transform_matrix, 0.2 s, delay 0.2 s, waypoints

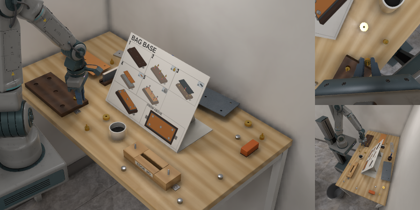R 358 115 88, 1 -1 -100, -71 -70 0, 16. Base. Camera -254 -1243 1202, 46 64 -62, 81 -58 0
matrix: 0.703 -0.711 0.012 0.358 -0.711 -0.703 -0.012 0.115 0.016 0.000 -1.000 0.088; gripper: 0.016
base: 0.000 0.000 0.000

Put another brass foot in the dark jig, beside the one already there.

matrix: 0.784 -0.620 0.011 0.329 -0.620 -0.784 -0.005 0.188 0.012 -0.002 -1.000 0.065; gripper: 0.000
